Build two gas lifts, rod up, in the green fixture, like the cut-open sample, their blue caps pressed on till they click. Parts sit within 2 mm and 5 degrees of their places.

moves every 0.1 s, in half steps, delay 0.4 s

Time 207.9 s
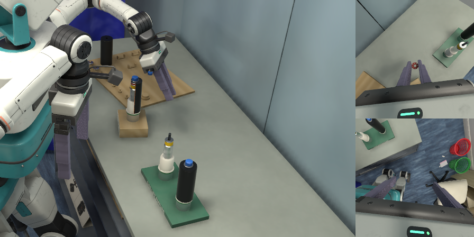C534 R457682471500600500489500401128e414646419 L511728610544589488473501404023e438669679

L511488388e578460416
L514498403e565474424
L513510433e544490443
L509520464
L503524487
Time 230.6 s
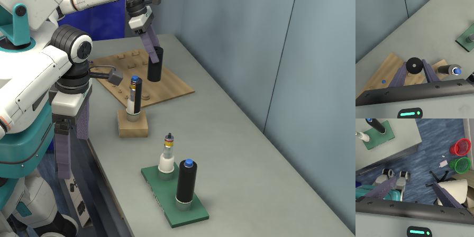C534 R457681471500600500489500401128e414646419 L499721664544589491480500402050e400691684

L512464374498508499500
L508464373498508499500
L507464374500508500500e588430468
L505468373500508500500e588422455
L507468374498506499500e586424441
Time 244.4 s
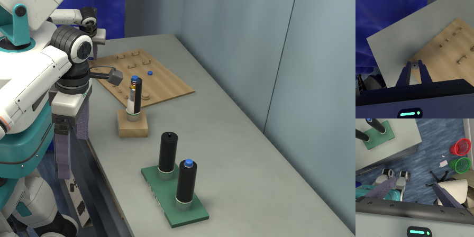C534 R457681471500600500489500401128e414646419 L427763740498589546600500504026e365696669

L567434418e538494526
L575444414e552488534
L582454412498502499500e564468539
L588462414498506499500e575450540
L592470412499516502500e581454537
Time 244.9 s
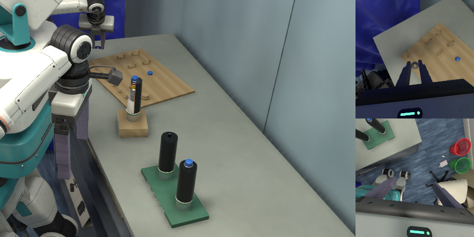C534 R457681471500600500489500401128e414646419 L438744724498589546600500504026e367691671

L593476408499526502500e580478529
L591476407498534499500
L588476407498540499500
L585476404498546499500
L582476399498550499500
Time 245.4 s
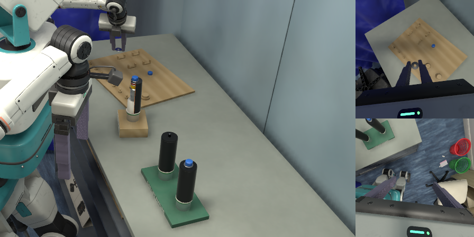C534 R457681471500600500489500401128e414646419 L464732697503589546600501492026e389682683

L574474393500552500500
L565470388500552500500
L555466385497554500500
L546462383497558500500
L537460378498558499500
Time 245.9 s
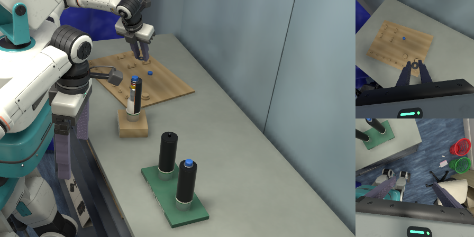C534 R457681471500600500489500401128e414646419 L487724669523589540586501450026e412678685

L531460376498556499500
L525460374500556500500e570472477
L520460374500556500500e569462469
L518458376497556500500
L517460375497554500500
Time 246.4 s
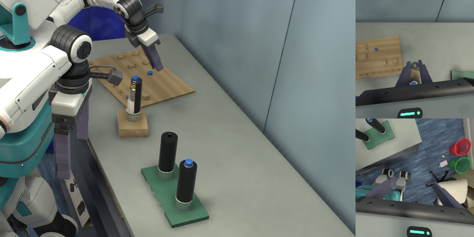C534 R457681471500600500489500401128e414646419 L498715639539589524553500415026e428674683

L518464373498548499500
L519468371498546499500
L524478372499542502500e569468435
L527494378497536500500
L528530396498530499500
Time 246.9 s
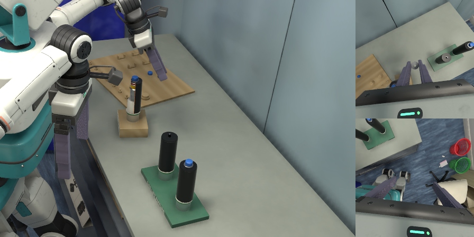C534 R457681471500600500489500401128e414646419 L504703600546589500498501400026e453663670

L526568421498522499500e547538455
L519590451498512499500e531550474
L512596476e516546490
L506580492
L501556498
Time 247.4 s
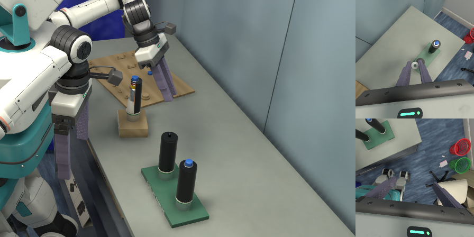C534 R457681471500600500489500401128e414646419 L511707570542590486466501406026e470662652

L500538500
L500526503
L500512503
hold
L500500500
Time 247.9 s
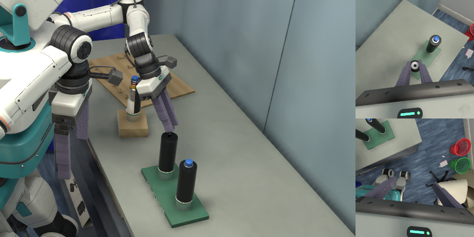C534 R457681471500600500489500401128e414646419 L513726566542589484465500406026e473671651

hold
L500502500
L500508500
L500514500
L502518501
L500518503
L499510502
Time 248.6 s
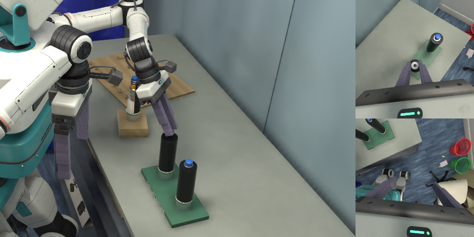C534 R457681471500600500489500401128e414646419 L513729566542589484465500406026e473672651

hold
hold
L500500500500500500500
hold
hold
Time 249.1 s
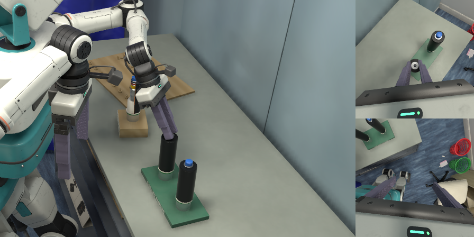C534 R457682471500600500489500401128e414646419 L513731566543589484465500406026e473674651

hold
L500500500500500500514
hold
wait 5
L500484500
L499468504
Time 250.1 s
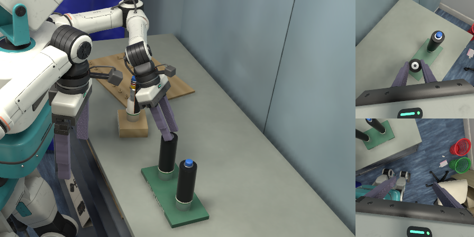C534 R457681471500600500489500401128e414646419 L513731566543589484465500406040e473674651

L498466522
L496474546
L495488579
L497500606500498500500
L498512620
L502520625502498501500
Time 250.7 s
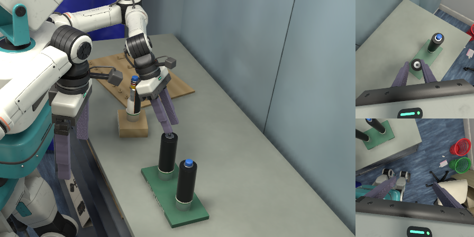C534 R457682471500600500489500401128e414646419 L512725570543589484465500406040e471672653

L504526625502496501500
L507530624
L506532626500496500500
L506532626500496500497
L504530625502496501500
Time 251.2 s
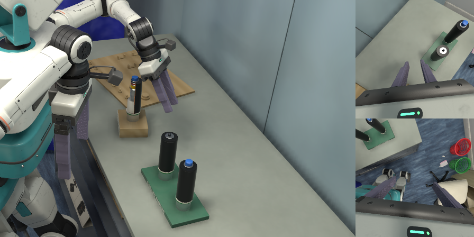C534 R457681471500600500489500401128e414647419 L512728604543589485467500406040e443676677

L499530625502496501500
L492528625
Re498500499 L486526625501496498500e437502505
L482522624e442504502
L476520622500496500500e449502500
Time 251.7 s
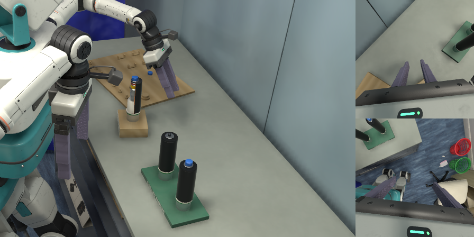C534 R457681471500600500489500401128e414647419 L514736635543589486470499405040e423677684

L467520623502496501500e456500498
L463520622e461500497
L463520622503498500500e470500499
L464522620e481502498
L465528619500498500500e496504499
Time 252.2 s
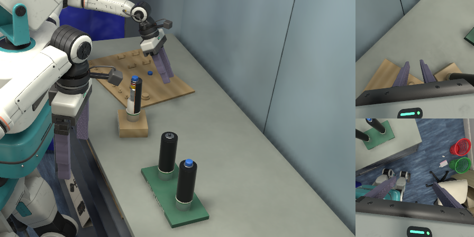C534 R457682471500600500489500401128e414646419 L509743670544589487473499404037e405677685

L467534617e511504499
Re501500498 L471542615502498501500e526508503
L476550609
L483552591
L487552570
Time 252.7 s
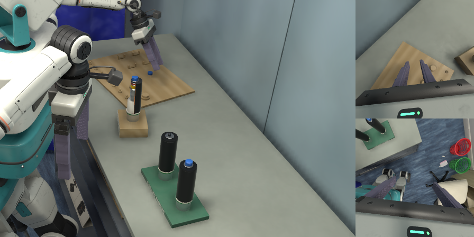C534 R457682471500600500489500401128e414647419 L498750704544589488475499403037e399678685

L494542539
L497532516
L499522504503498500500
L500512500
hold
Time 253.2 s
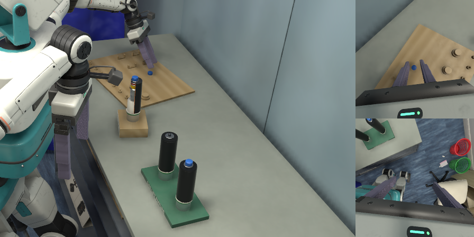C534 R457681471500600500489500401128e415647419 L493763728544589488475499403037e412680685

hold
L500500500
hold
L500504500
L500514500
L499524502
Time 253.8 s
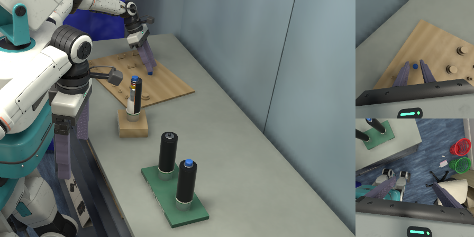C534 R457681471500600500489500401128e415647419 L493767729544589489476500403037e415680685

L499524502
L499518502
L500510500
hold
hold
L500500500500500500463
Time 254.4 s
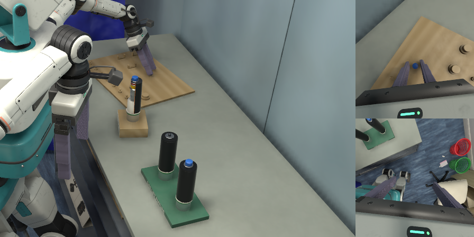C534 R457681471500600500489500401128e415647419 L493772729544589489476500403037e419680685

hold
hold
hold
hold
hold
hold
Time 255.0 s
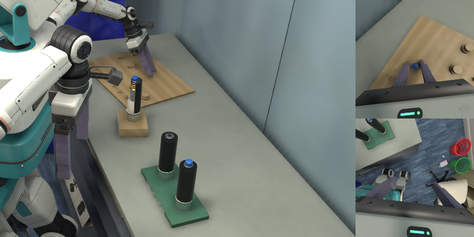C534 R457681471500600500489500401128e415647419 L493772729544589489476500403020e419681685

hold
L501482493
L502464481
L505450453500502500500
L509442425
L513436408
L513440392497504500500
L515446383
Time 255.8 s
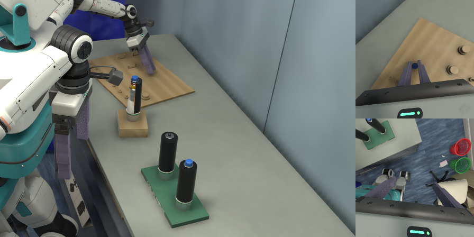C534 R457681471500600500489500401128e415647419 L493769727544589489476500403020e414680685

L516450379497504500500
L515454376e484494497
L516458376499504502500e496498499
L516462376e504498501
L517464375497504500500e516498503
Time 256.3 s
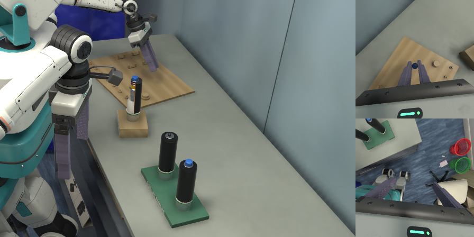C534 R457681471500600500489500401128e415647419 L496752701544589489474501403020e397676684

L517466375497504500500e532504505
L516466376497504500500
L517466375498504499500
L515470373
L517472375499504502500
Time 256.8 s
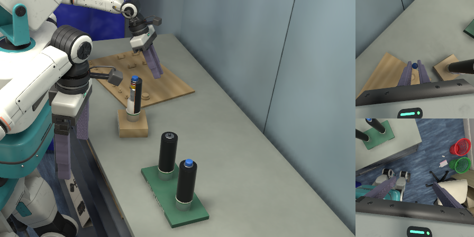C534 R457682471500600500489500401128e415647419 L501739663543589487471501404020e399675685

L517472375
L517472375498504499500
L517472375
Re500500500 L515476373497502500500e625498454
L515478373499502502500e626492440
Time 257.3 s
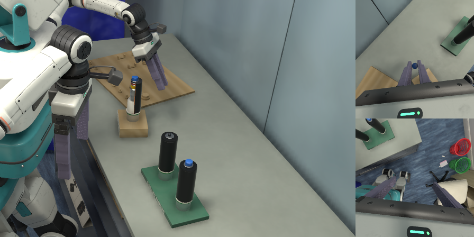C534 R457681471500600500489500401128e415647419 L505730629543589486468501405020e421677684

L517480375500502500500e620492428
L517484375e611490417
L515490383e595490412
L511498398e574496418
L508510429e545502444
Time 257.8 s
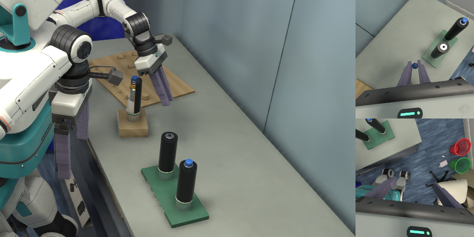C534 R457681471500600500489500401128e415647419 L510723594542589485466500406020e456676670

L504518460
L501524483
L501522496
L500514500
hold
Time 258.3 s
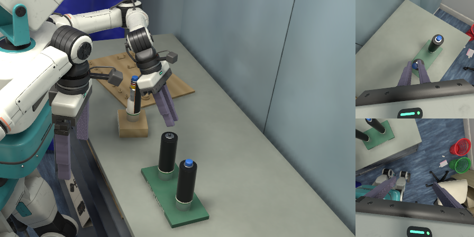C534 R457682471500600500489500401128e415647419 L513723568542589485466501406020e473675652

hold
hold
L500502503
L500506503
L500510500
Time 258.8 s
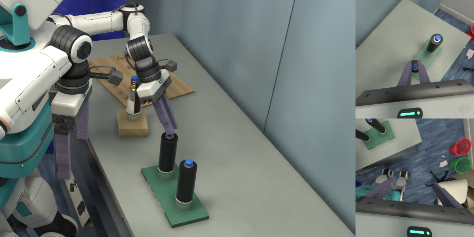C534 R457681471500600500489500401128e415647419 L513727566543589485465500406020e474677650

L500510500
L500512500
L500514500
L500514500
L499514502
L499518502
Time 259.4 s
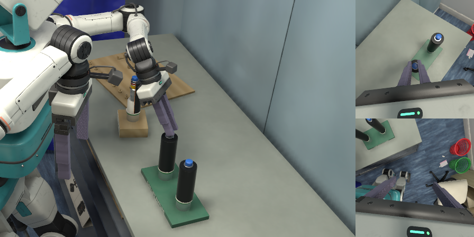C534 R457681471500600500489500401128e415647419 L513729566543589484465500406020e473678651

L499522502
hold
hold
L500514503
L500508503
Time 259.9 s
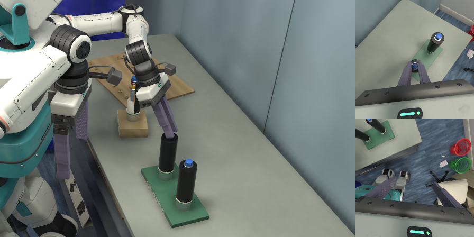C534 R457681471500600500489500401128e415646419 L513730566544588484465500406020e473679651

L500504503
L499502502502500501515
L499500502
hold
hold
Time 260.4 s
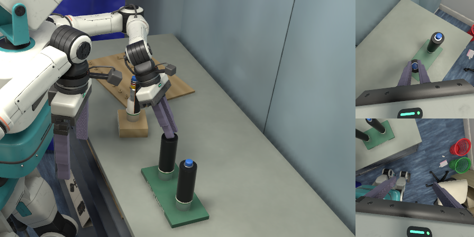C534 R457682471500600500489500401128e415647419 L513730566543589484465500406020e473679651

hold
hold
hold
hold
L500480500
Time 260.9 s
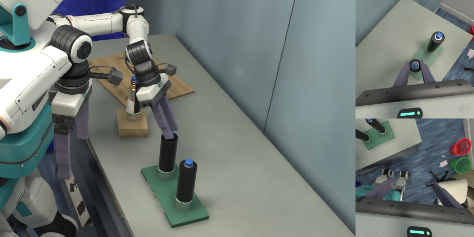C534 R457681471500600500489500401128e415647419 L513730567543589485466500406035e473679651

L496456502500502500518
L486432504
L474418510499500502533
L456420516e487456513
L445432520e483458517
L452456518
L466478514
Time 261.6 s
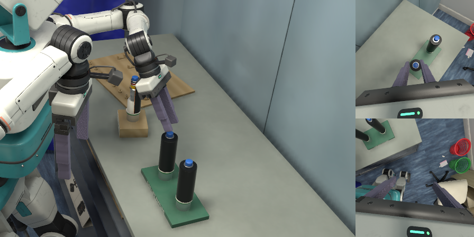C534 R457681471500600500489500401128e415647419 L511719567543589484465500406058e473673651

L481492508
L493498502500500500503
L500500500
hold
hold
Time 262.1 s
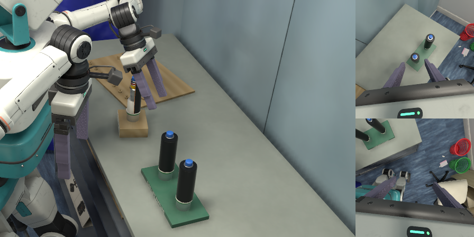C534 R457681471500600500489500401128e415647419 L499705572543589484465500406068e469666655

hold
hold
hold
hold
hold
